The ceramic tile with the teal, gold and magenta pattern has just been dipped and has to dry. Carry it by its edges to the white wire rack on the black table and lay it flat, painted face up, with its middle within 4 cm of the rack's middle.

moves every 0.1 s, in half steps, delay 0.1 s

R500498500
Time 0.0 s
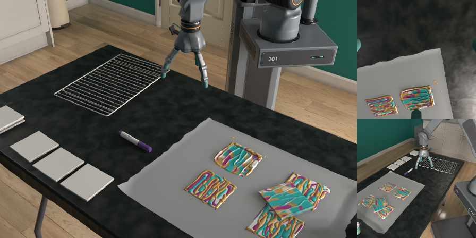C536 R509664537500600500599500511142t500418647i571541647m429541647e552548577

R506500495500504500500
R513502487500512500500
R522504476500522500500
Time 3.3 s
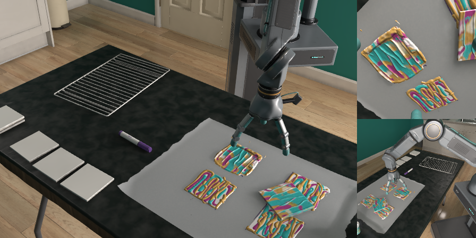C536 R562682474500600503469503405142t500418647i571541647m429541647e577576535

R544518452498548500500
R544520452500546498500
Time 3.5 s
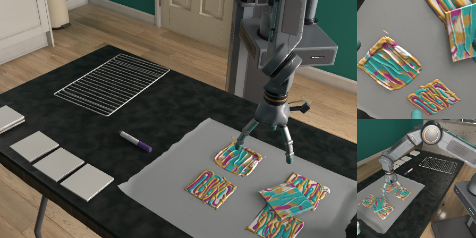C536 R565684470501600503455503411142t500418647i571541647m429541647e579580533

R543522450500546498500
R543522450500546500500
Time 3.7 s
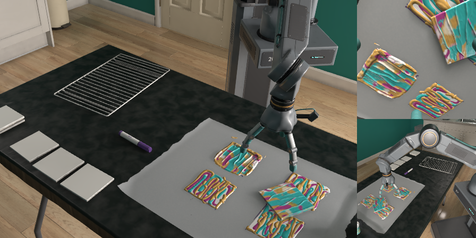C536 R569686466502600503443503418142t500418647i571541647m429541647e581585530

R541524450498546500500
R542526452498546500500
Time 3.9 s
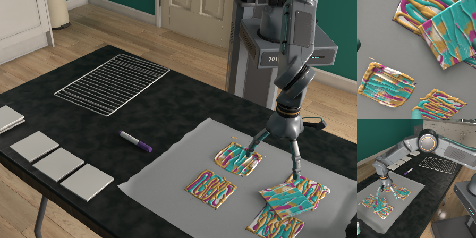C536 R573688461502600503433503426142t500418647i571541647m429541647e583590528

R542530452498548498500
R540532454500544498500
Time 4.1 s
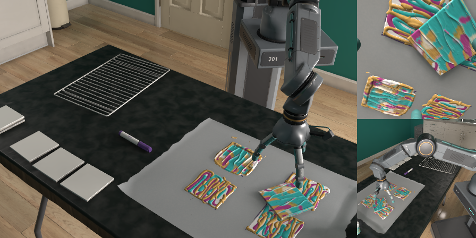C536 R576690457502600502423503436142t500418647i571541647m429541647e585596526

R538536458500540500500
R531538465500532500500
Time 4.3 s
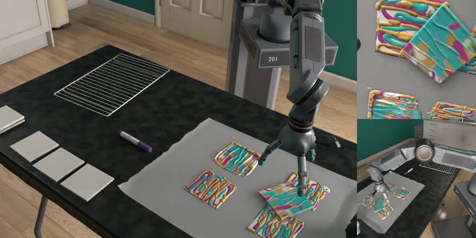C536 R580693453503600502415504447142t500418647i571541647m429541647e587603524

R522540474498524500500
R515532485498516500500
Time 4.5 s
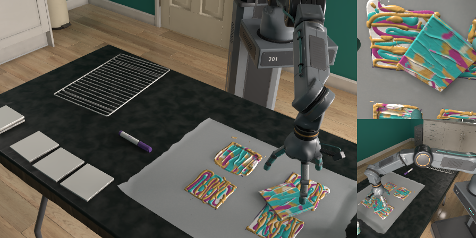C536 R582697450503600502411504455142t500418647i571541647m429541647e588610523

R505518493
R502506498
